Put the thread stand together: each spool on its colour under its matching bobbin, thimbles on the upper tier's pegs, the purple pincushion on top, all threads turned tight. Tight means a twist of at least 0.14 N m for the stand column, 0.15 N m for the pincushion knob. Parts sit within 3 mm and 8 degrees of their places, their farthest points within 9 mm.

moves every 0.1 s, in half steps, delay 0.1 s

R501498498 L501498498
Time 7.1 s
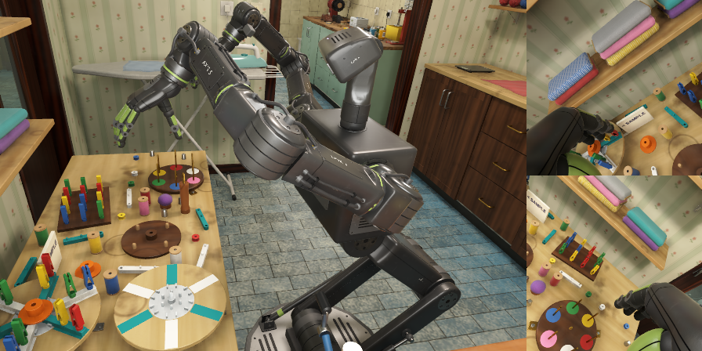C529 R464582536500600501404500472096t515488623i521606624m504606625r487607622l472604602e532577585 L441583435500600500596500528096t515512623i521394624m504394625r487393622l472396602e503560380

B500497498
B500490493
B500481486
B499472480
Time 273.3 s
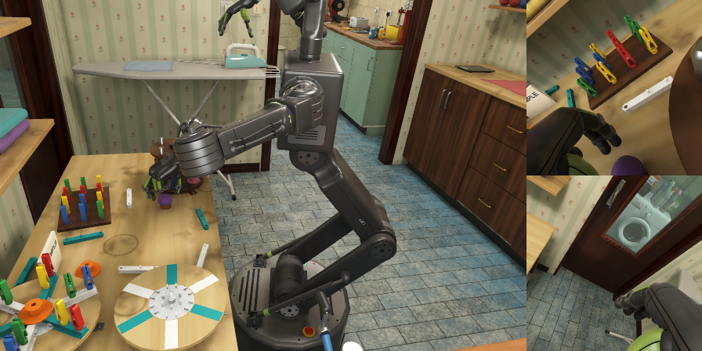C529 R476559637500600500400500507096t515488623i521606624m504606625r487607622l472604602e556555660 L432655488500600500591500540054t515488624i524419625m506419625r490460566l478461559e468588425

L500518500t500492499i500503500m500503499r500500499l501500499
L503510499t500496500i500505500m500505500r500500499l501500500
Li500505500m500505500r500501500
Lt500497500i500505500m500504500r500500501l500500501
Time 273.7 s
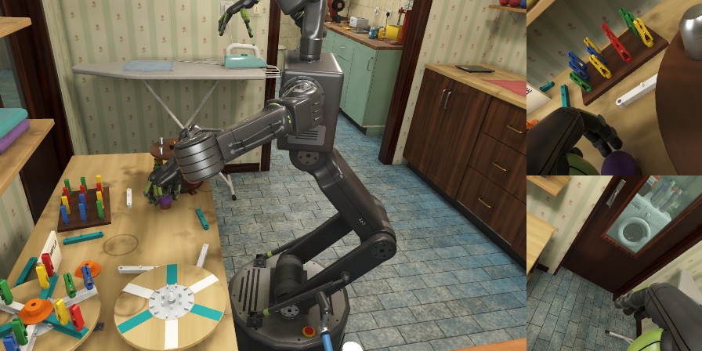C529 R476559637500600500400500507096t515488623i521606624m504606625r487607622l472604602e556555660 L432658488500600500592500540043t515481624i524423625m506424625r490460566l479461559e468590426

Lt500497500i500504500m500505500
Lt500501500i500504500
Lt500499500i500500501m501500500r500500499
L498496499t500492499i500501500m500501499r500500498l500499498
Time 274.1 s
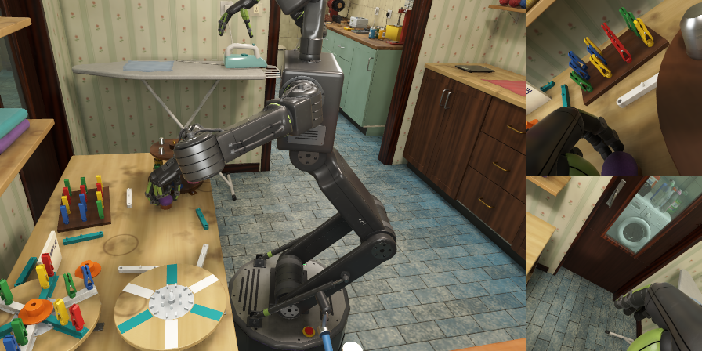C529 R476559637500600500400500507096t515488623i521606624m504606625r487607622l472604602e556555660 L432658488500600500592500540039t515482624i524427625m506428625r490460567l479461560e468590426

L498482499t501485497i499503499m500503498r500500497l501500497
L501464498i499506498m500506498r500500497e499478497
L503440499t501487497i499508498m500508498r500500497l501499497e499466496
L502418501t501488498i499509499r500500497l501500497e501456492
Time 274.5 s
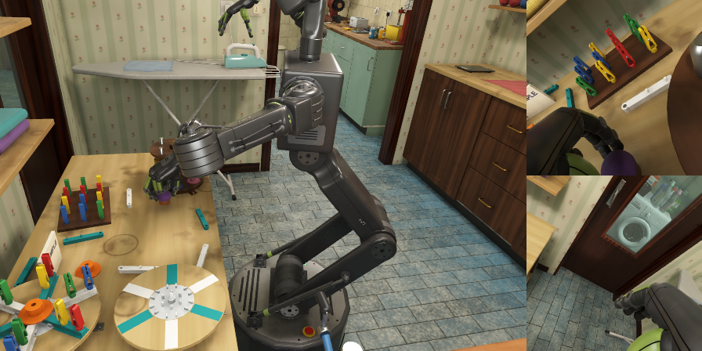C529 R476559637500600501400500507096t515488623i521606624m504606625r487607622l472604602e556555660 L432652488500600500591500540037t515478624i524426625m506426625r490460563l479461557e468587425

L501404509r500500497
L500402519500498500500r500500497l500500498
L500416530500490500500
L501434539501480498500t501486498i500506499r500499497l500499498e461466550
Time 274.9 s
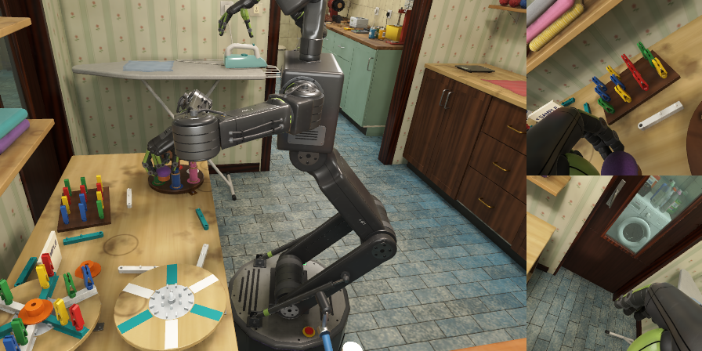C529 R476559637500600501400500507096t515488623i521606624m504606625r487607622l472604602e556555660 L432630492499600500590500543037t515479624i523428625m506428625r490460560l479460554e465576428

L502448543499470497500e455452569
L501456547498464499500e456438582
L500462555500464500500t501486497r500499498l500499499e463436587
L500462559500464500500e471436596
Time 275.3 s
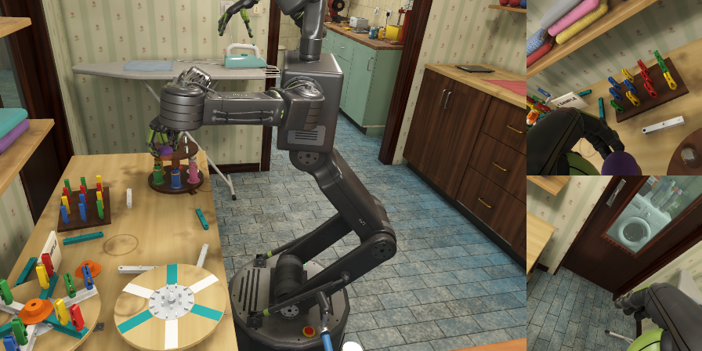C529 R476559637500600501400500507096t515488623i521606624m504606625r487607622l472604602e556555660 L432620504500600500576500565037t515479624i524428625m506427625r490459557l479460552e456564445

L502464562500462500500e479436596
L502466560500462500500r499499499l500499499e490438596
L502474554500464500500e499442587
L503482546500464500500e506450579
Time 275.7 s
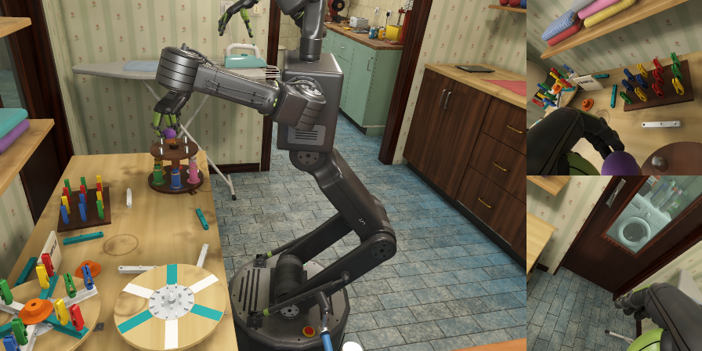C529 R476559637500600501400500507096t515488623i521606624m504606625r487607622l472604602e556555660 L432613516500600500558500582037t515479624i524428625m506427625r490458556l478458551e454554461

L503488539500464500500e510456574
L501496539500464500500e511466572
L501510534502466501500e509480567
L501524528502470501500e506494557
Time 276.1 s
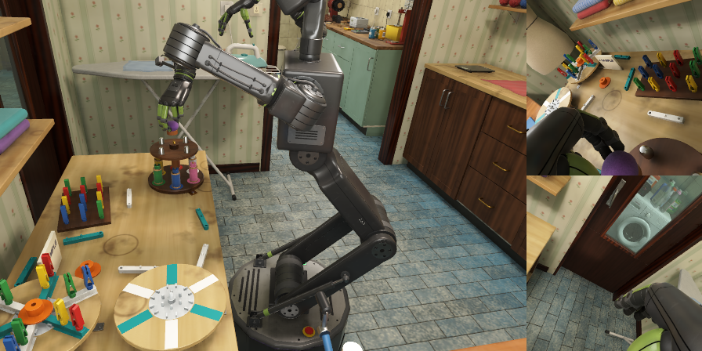C529 R476559637500600501400500507096t515488623i521606624m504606625r487607622l472604602e556555660 L432613526500600500530500595037t515479624i524428625m506427625r490458556l478458551e456543481

L501526515500478500500e503502541
L501522504500486500500e502504526
L501512498502492501500e500502513
L501502496
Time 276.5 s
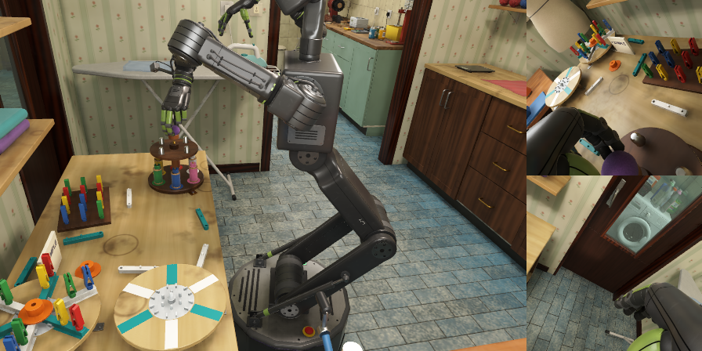C529 R476559637500600500400500507096t515488623i521606624m504606625r487607622l472604602e556555660 L432618529500600500517500598037t515479624i524428625m506427625r490458556l478458551e456543487

hold
hold
L502506501
L501516503
